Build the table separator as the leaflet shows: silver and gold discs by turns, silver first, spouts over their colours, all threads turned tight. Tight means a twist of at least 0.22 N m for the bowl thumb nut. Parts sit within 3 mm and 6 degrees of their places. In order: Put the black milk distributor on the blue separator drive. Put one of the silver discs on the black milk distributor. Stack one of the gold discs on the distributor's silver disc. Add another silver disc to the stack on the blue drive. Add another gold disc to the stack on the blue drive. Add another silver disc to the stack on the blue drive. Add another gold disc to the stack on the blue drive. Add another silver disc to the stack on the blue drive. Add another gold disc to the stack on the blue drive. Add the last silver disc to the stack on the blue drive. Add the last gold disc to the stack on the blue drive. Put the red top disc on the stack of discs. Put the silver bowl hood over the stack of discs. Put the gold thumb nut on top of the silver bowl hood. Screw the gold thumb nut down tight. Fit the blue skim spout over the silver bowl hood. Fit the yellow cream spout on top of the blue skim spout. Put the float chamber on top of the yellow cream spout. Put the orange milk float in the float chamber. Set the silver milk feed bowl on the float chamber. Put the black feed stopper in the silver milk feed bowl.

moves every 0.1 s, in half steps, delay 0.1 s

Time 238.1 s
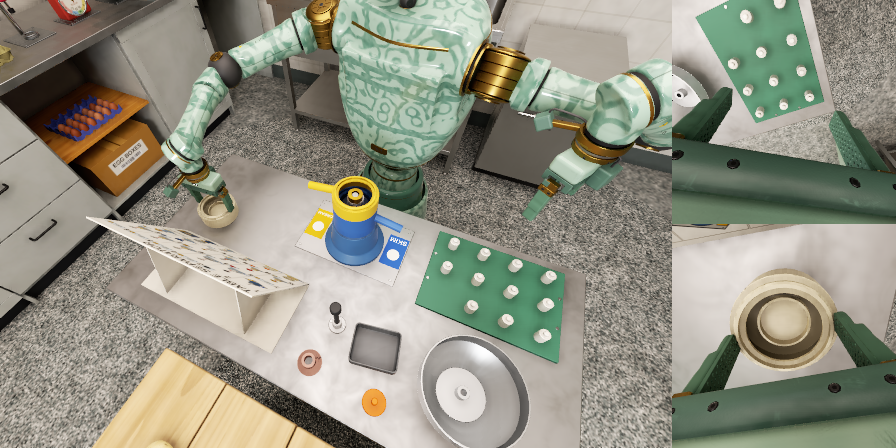C556 R402673394499600500407499536100e413613466 L595615341500600500586500551103e646594372

R565428482
R573430479
R575430479
R573430479
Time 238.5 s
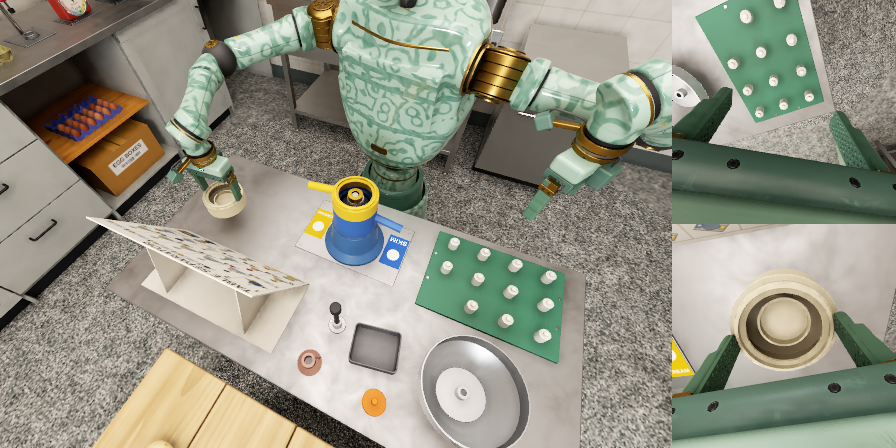C556 R415657391499600499407499536100e412605465 L595615341500600500586500551103e646594372

R573432479
R575430479
R573432479502498498500
R575430479
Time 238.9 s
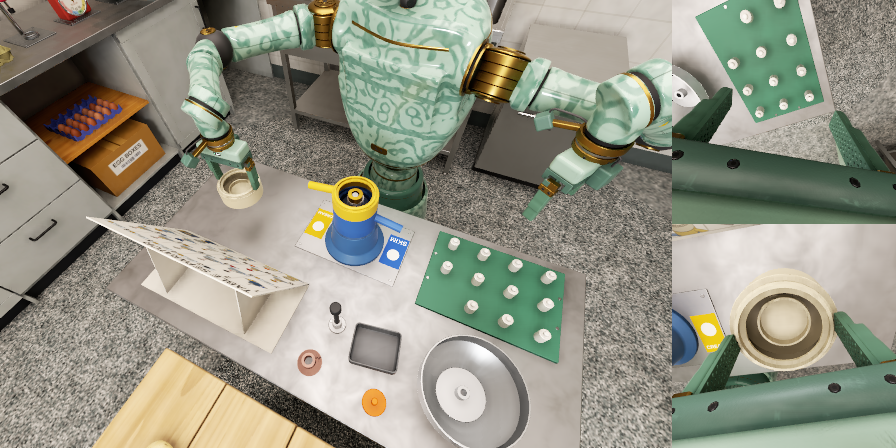C556 R429643387499600499407499536100e413595459 L595615341500600500586500551103e646594372

R575432477
R577434477
R581444478
R586456476500500498500
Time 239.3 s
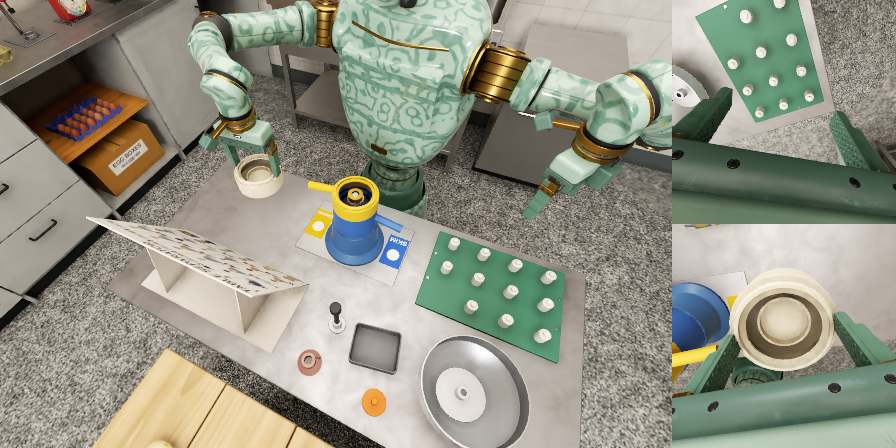C556 R449625382499600500406499535100e419582450 L595615341500600500586500551103e646594372

R594470474
R598484472
R600494472
R600500472e577482435
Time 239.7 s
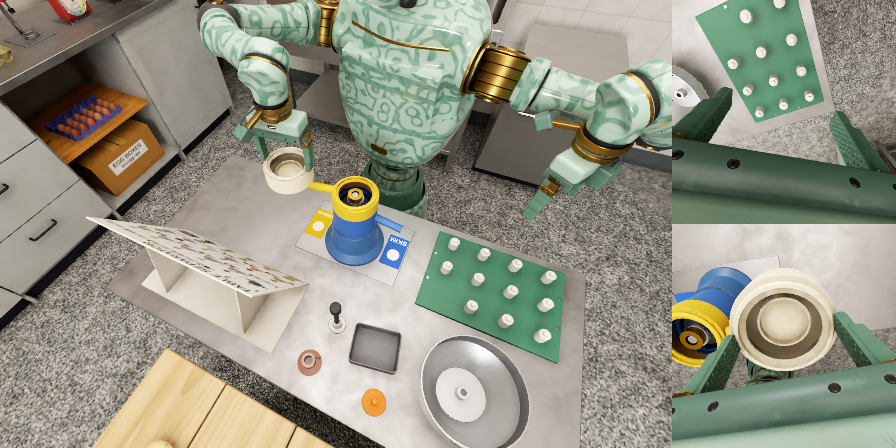C556 R469618377499600501406499535100e429574439 L595615341500600500586500551103e646594372

R600506472e583490434
R600508472
R592508475
R579506480
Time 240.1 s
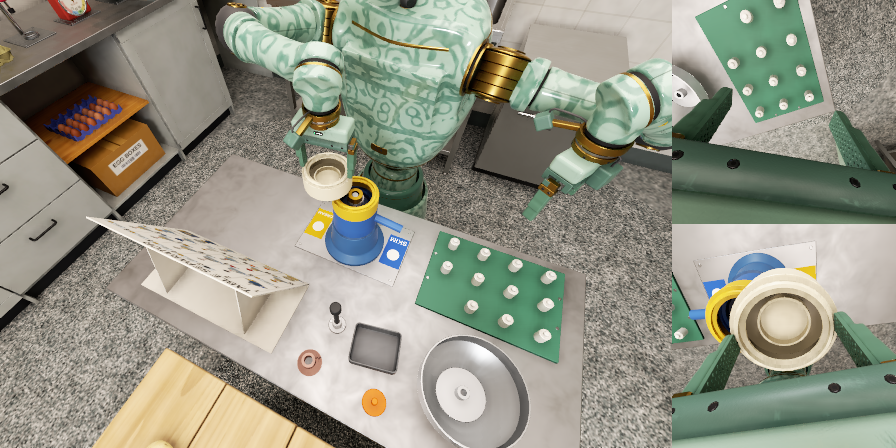C556 R489618372499600501406499535100e443572427 L595615341500600500586500551103e646594372

R552506486
R521504493
hold
L494502499
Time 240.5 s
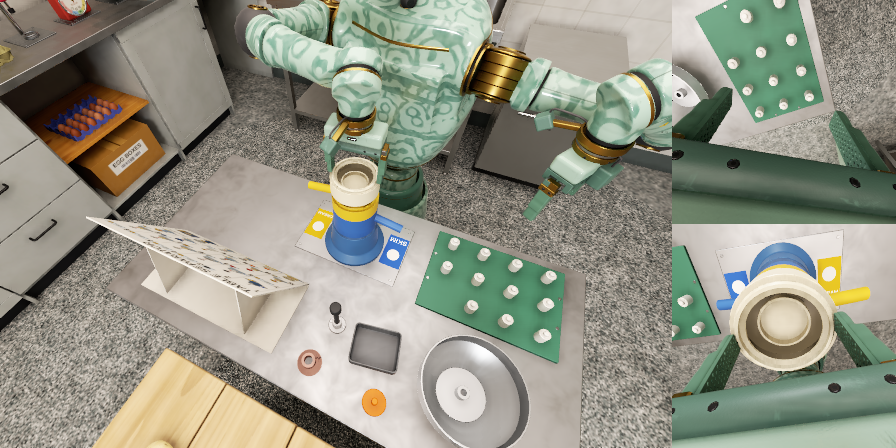C556 R505619368499600500406499535100e452571422 L595615341500600500586500551103e646594372

hold
hold
hold
hold
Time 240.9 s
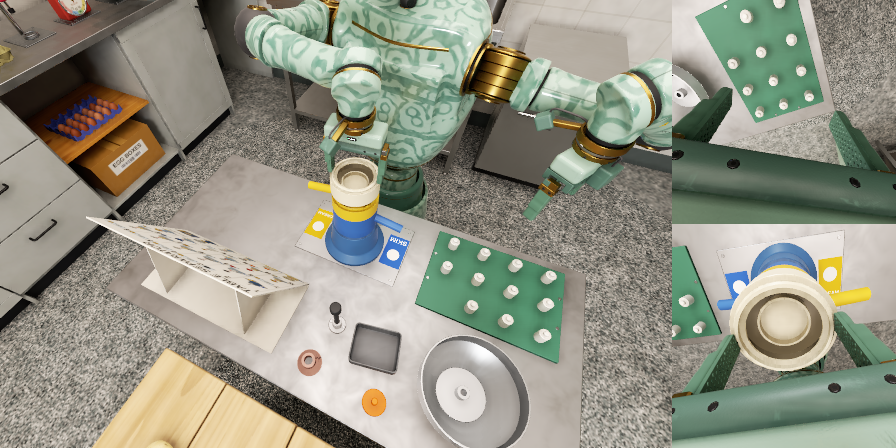C556 R505619368500600500406500535100e452571422 L595615341500600500586500551103e646594372

R496502501
hold
R496502501
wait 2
R498516502
R500530502
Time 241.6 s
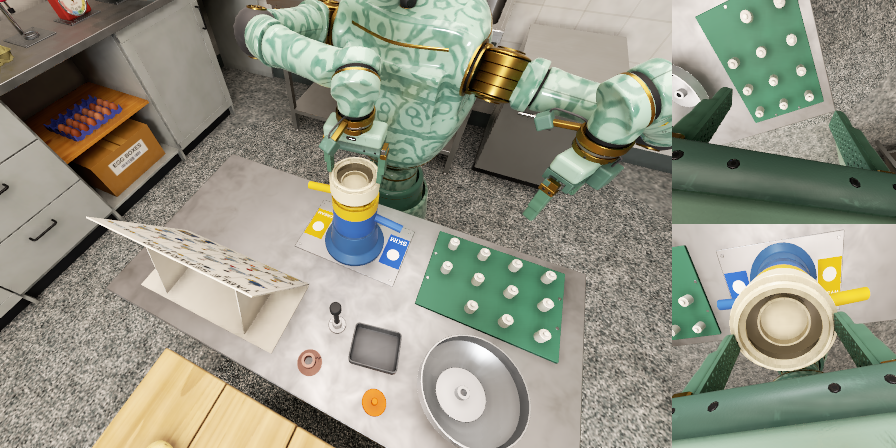C556 R505619368500600500406500535100e452571422 L595615341500600500586500551103e646594372

R500530500
R498520500
R496512501
R496506501
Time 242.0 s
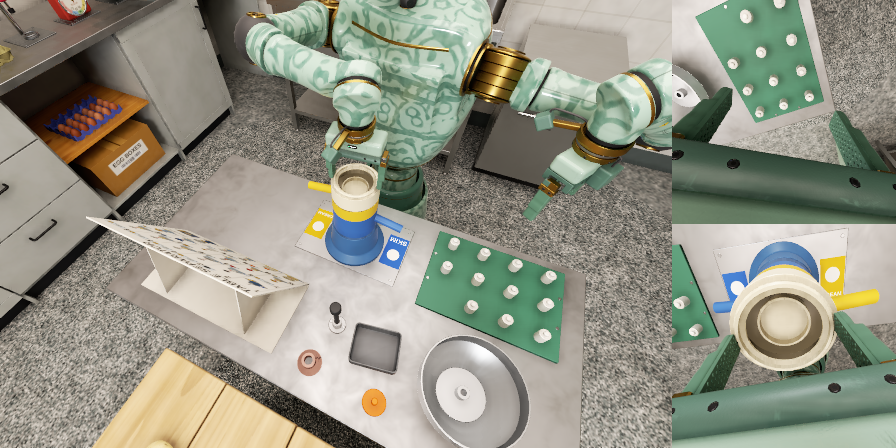C556 R505624368500600500406500535100e451574422 L595615341500600500586500551103e646594372

hold
hold
R498502500500500500510
R496502500500500500503
R496500500 L488512486500496500500
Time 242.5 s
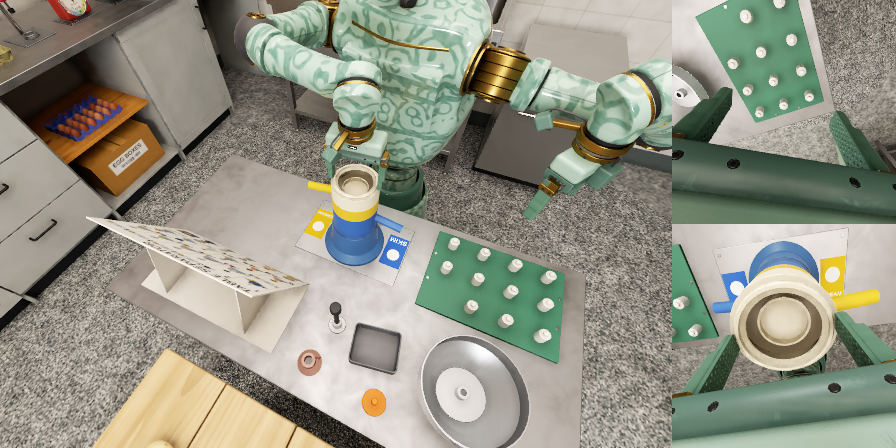C556 R505624368500600500406500535110e451574422 L595615341500600500586500551103e646594372

R496494500 L474526466500488500500
R496482500 L460540447500480500500
R496470500 L452550433500478500500
R483468510 L449554427500476500500
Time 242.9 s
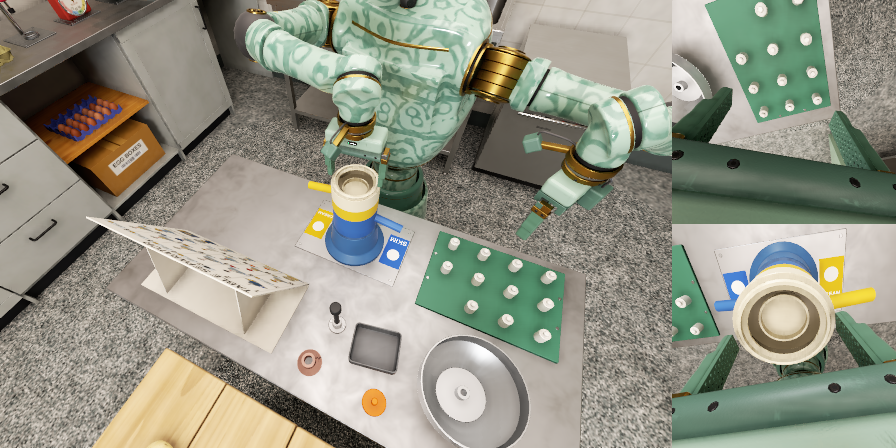C556 R505621368499600500406499535103e451572422 L590621333501600500580499560103e644593368

R460474527 L449554427498476502500
R436486546 L447554427498474502500
R420498560e440494541 L449552427498472500500
R411506567 L451552425498472500500
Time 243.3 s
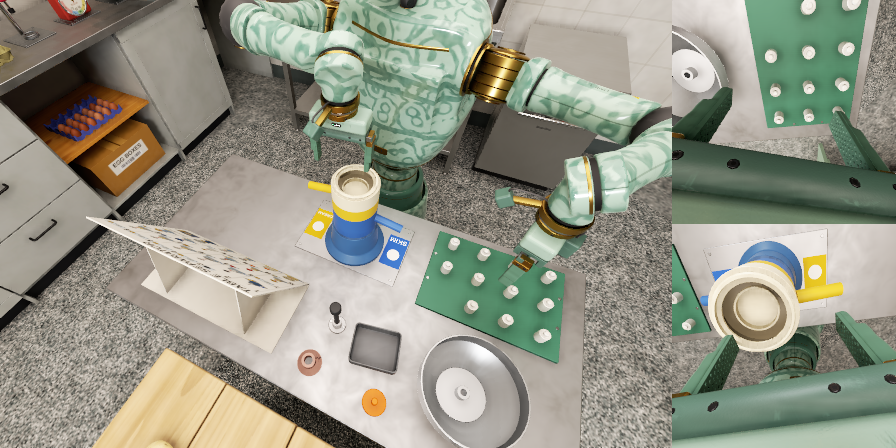C556 R496616375499600499406500535103e444568428 L579632317501600501568499574103e635589359

R406508571 L449554423498472502500
R406508571 L449554425498474502500
R406508571 L451554427498474500500
R407510569 L451554425498474500500
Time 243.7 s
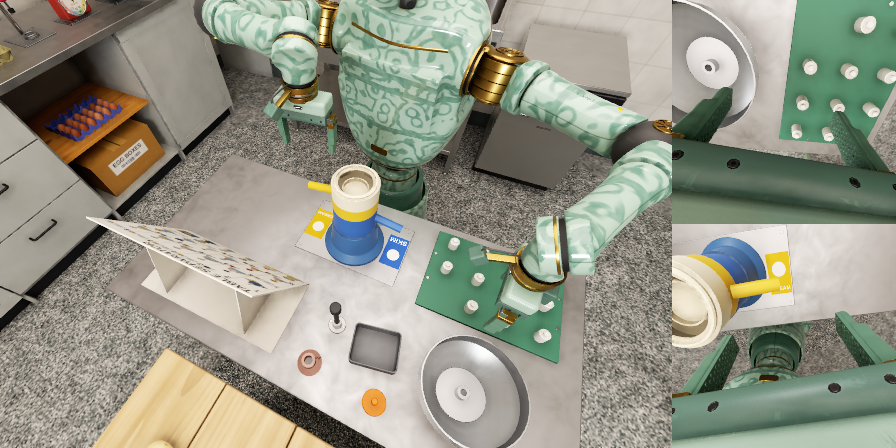C556 R477616391500600499406500535103e426570444 L569643301500600501551499586103e621589350

R407510569 L451554425498476500500
R407508569 L454552432498478502500
R409508569 L461544443498478502500
R409508569 L473530460498484500500
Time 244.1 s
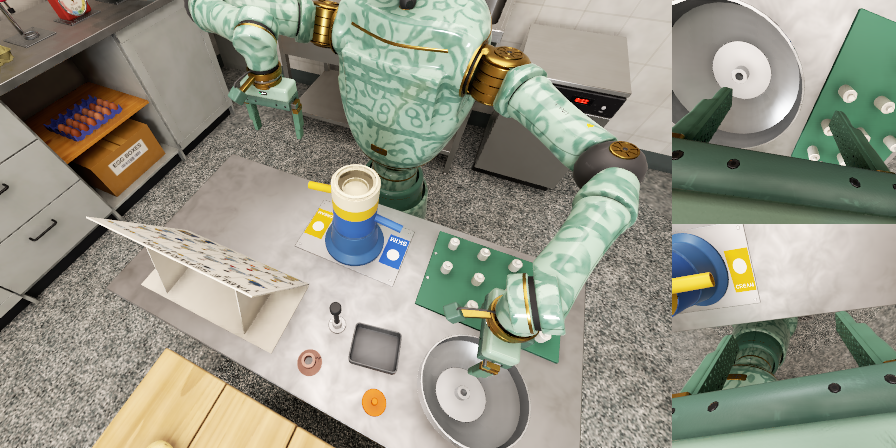C556 R457617406500600499406500535103e414573464 L560654286500600501535499594103e604592342

R407508569e478522578 L486516482e494510501
R407508569 L495506495498498500500
R409510567
R416510562
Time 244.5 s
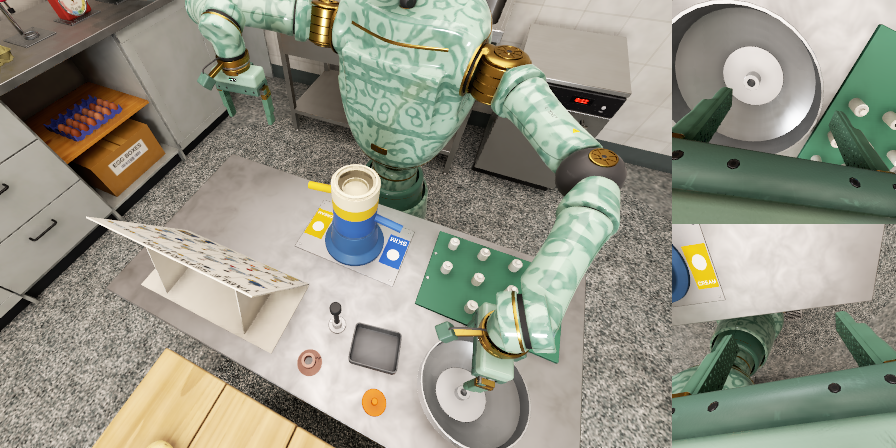C556 R440618419500600499406500535103e408580486 L558657283500600500530500595103e597594341

R425508553
R445506535
R472506517
hold
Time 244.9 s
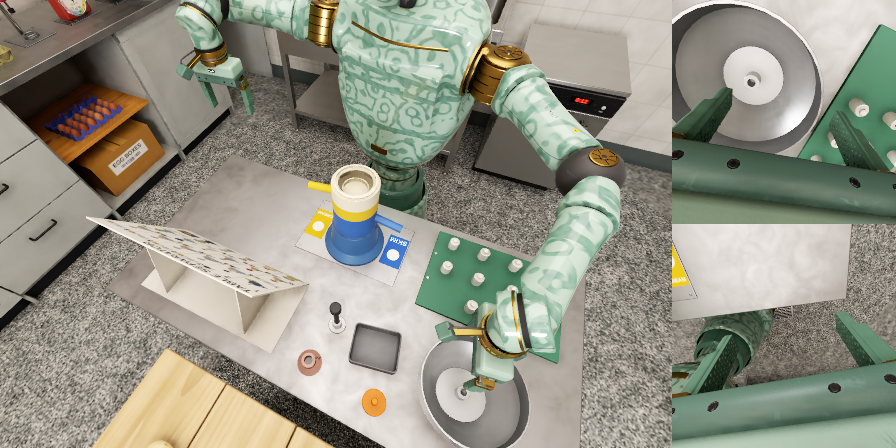C556 R425619431500600500406500535103e409584501 L558656283500600500530500595103e597595341

hold
hold
R496504498500500498500
B500501499
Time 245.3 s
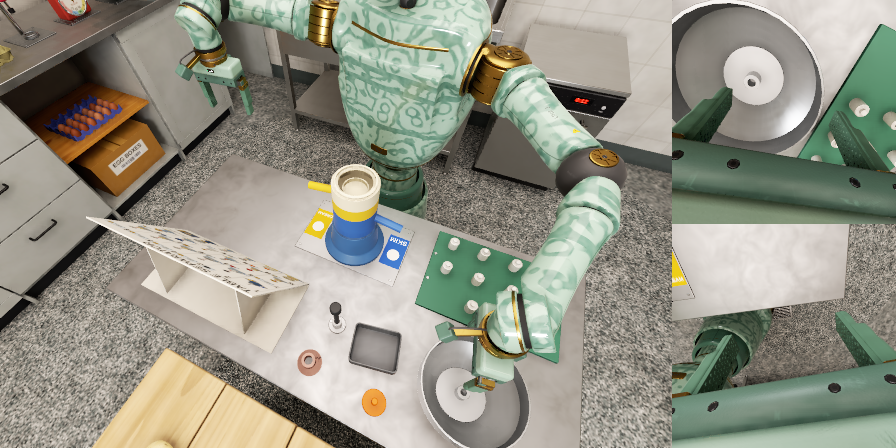C556 R425619431499600500406499535103e409584501 L558657283500600500530500595103e597595341

B499506492
B499515479
B498525465
B498534452
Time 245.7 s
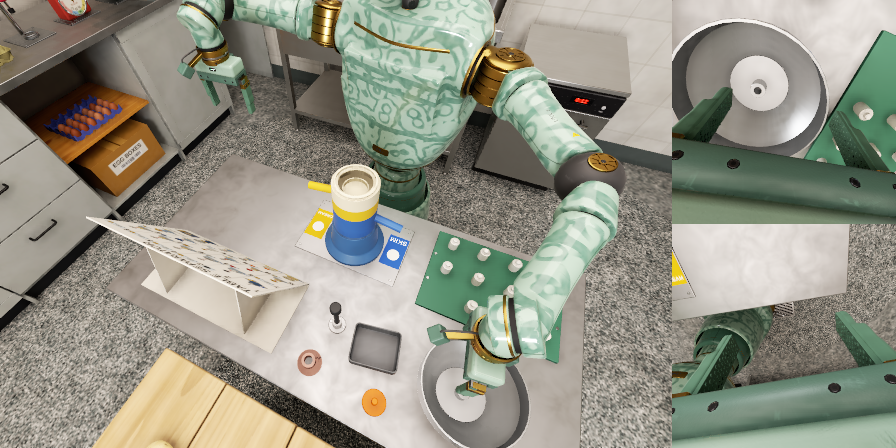C556 R426620434500600500408500539103e413584503 L553656280500600500534500594103e596595338

R514494498500500502500 B499541442
R519490496 B498548436
B497550434
B497549434
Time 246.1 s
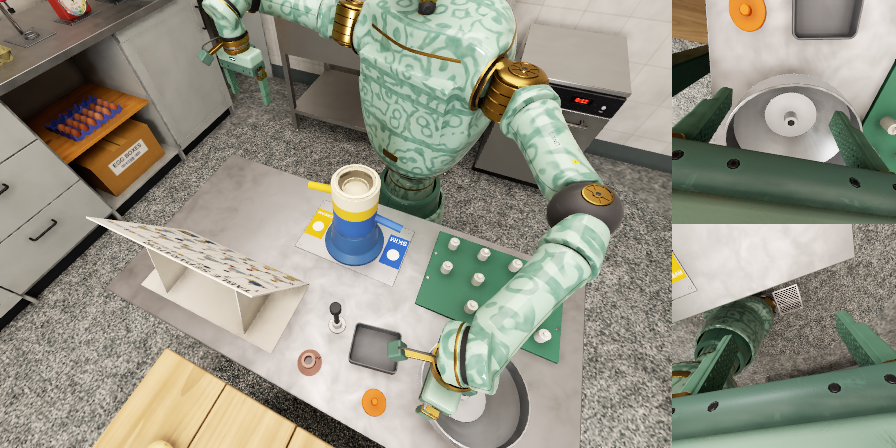C556 R436619444500600500415500553103e434582514 L537657272500600500548500588103e589595321

B498546438
B498540446
B498532458
B498521472
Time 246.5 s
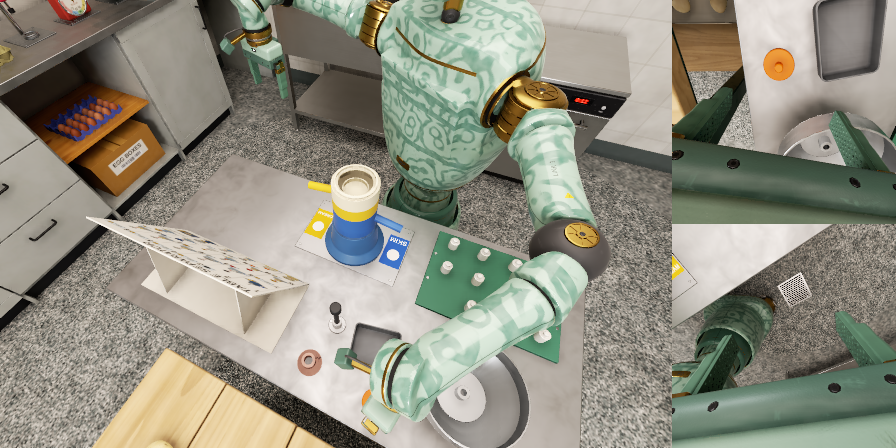C556 R450619454500600500427500569103e459582523 L515657265500600500565500576103e577595305

B499510486
hold
hold
hold
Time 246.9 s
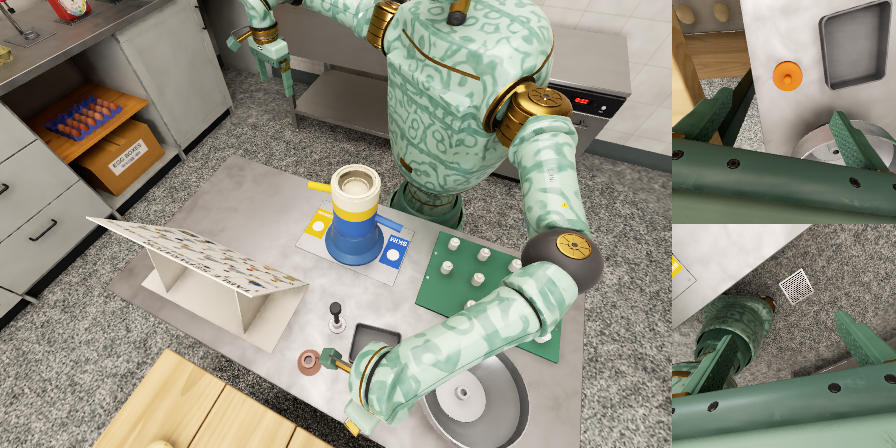C556 R452620456500600500430500572103e467583525 L510657265500600500567500574103e573595301

hold
hold
hold
L504520500500500500460
L506544501500500500460
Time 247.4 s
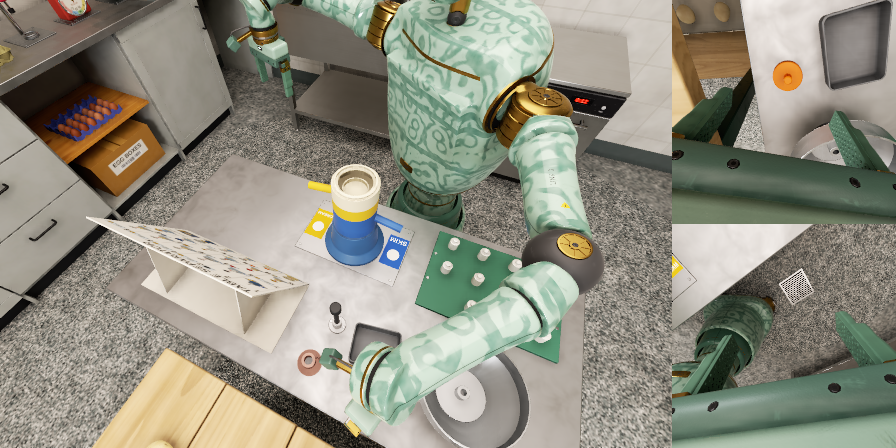C556 R452620456500600500430500571103e467582525 L510657265500600500567500574103e573595301

L508564503500500500460
L508570503500500500464
L506560503
L502546502
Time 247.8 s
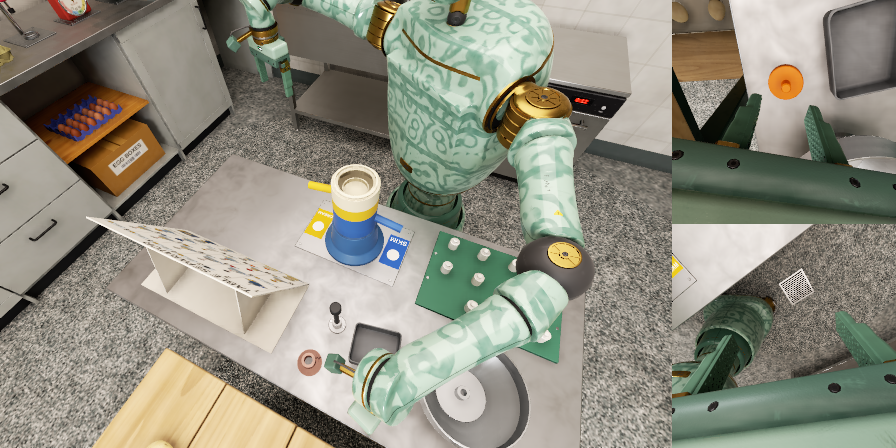C556 R452620456500600500430500571103e467583525 L511668265501600500567499574047e573601301

L502526502500500502500
L502508500
hold
L500498500
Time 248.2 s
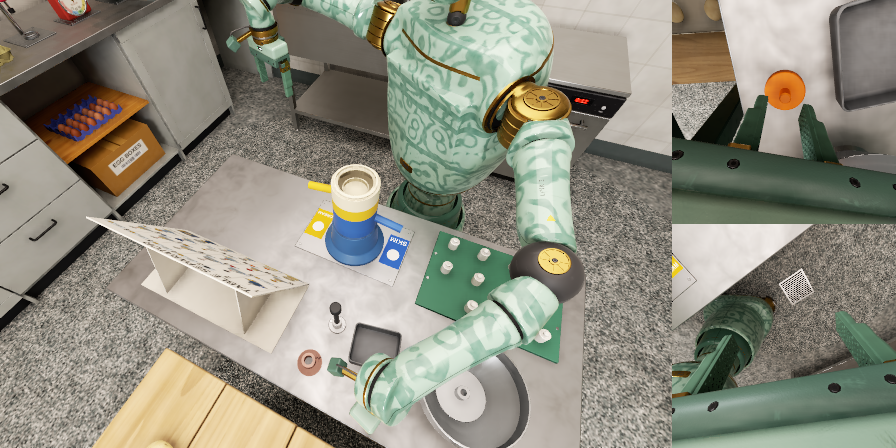C556 R452620456500600500430500571103e467582525 L512676266500600500567500574034e573604301

hold
hold
L502496500
L504494499
hold
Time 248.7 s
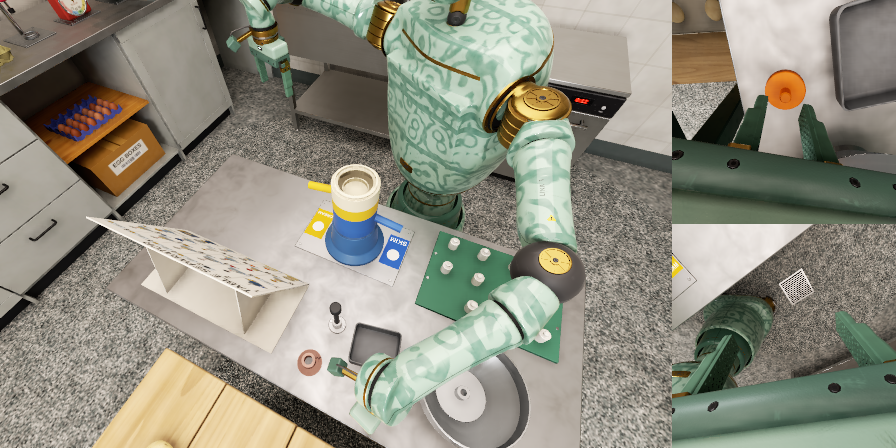C556 R452620456500600500430500571103e467583525 L512676265500600500567500574034e573604301

hold
hold
L500520504
L499540506
L500544504
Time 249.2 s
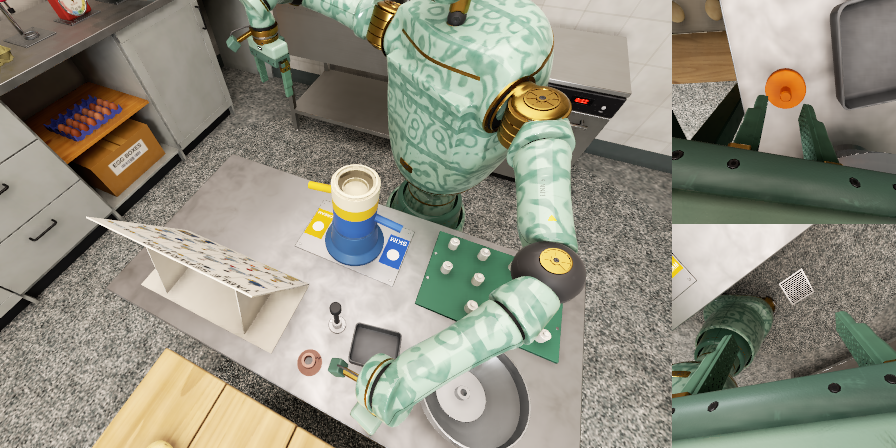C556 R452620456500600500430500571103e467582525 L512677265500600500567500574034e573605301

L500536502
L502518500
hold
hold
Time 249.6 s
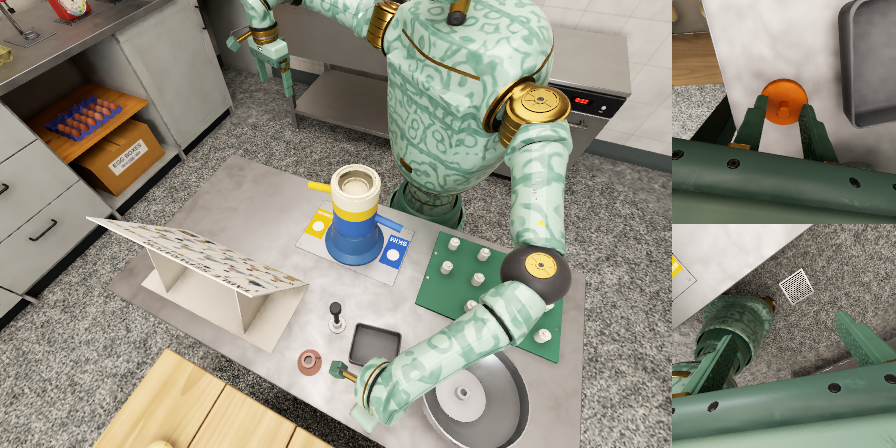C556 R452620456500600500430500571103e467583525 L512685266500600500567500574034e571609302

L500500502
L500500500500500500466
hold
hold
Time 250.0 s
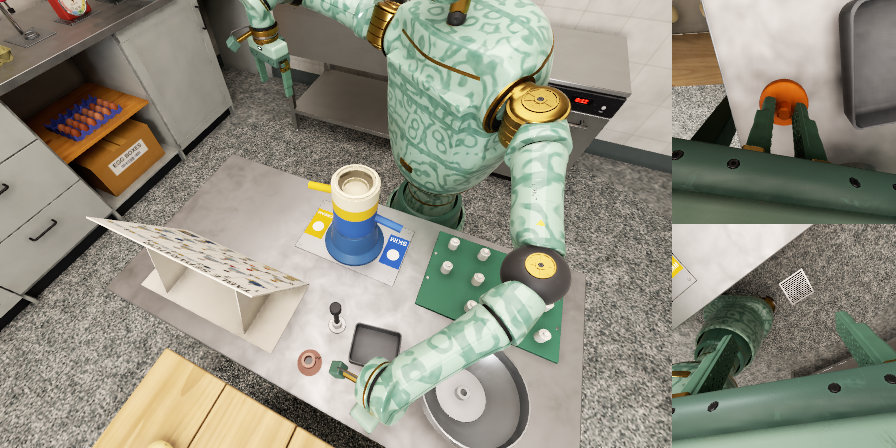C556 R452620456500600500430500571103e467582525 L512685266500600500567500574020e571609302

hold
L500494502
L501466504
L501434510
L500418532
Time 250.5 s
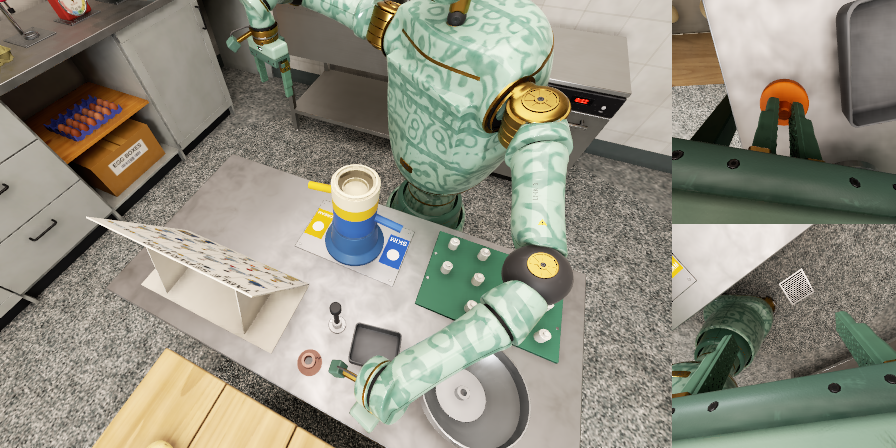C556 R452620456500600500430500571103e467583525 L512682266500600500567500574013e572607302

L497418556500502500500
L497424572500506498500
L496428582502512498500
L495432584502516498500
